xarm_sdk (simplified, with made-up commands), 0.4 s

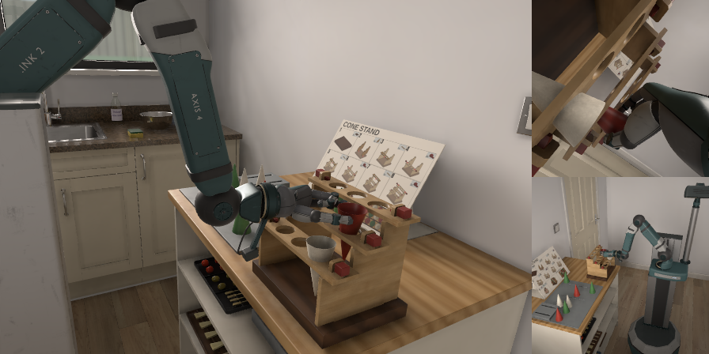R -50 -575 204, -70 -71 -8, 71 -70 2, 29, tips 15 16 125, 15 77 126, 7 44 71. Base. Camera -538 -133 473, 83 -46 -31, -48 -88 4
arm.set_servo_cartesian([-50.3, -575.3, 204.0, 165.9, 85.0, 31.2])
arm.set_gripper_position(259)
arm.move_thumb(15.1, 15.9, 124.8)
arm.move_index(14.8, 76.7, 125.8)
arm.move_middle(6.6, 43.6, 71.4)
base.move(0.0, 0.0, 0.0)

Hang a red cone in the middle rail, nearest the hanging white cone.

arm.set_servo_cartesian([-50.6, -575.1, 189.3, 159.4, 85.6, 24.7])
arm.set_gripper_position(252)
arm.move_thumb(14.9, 15.9, 124.8)
arm.move_middle(6.6, 43.6, 71.8)
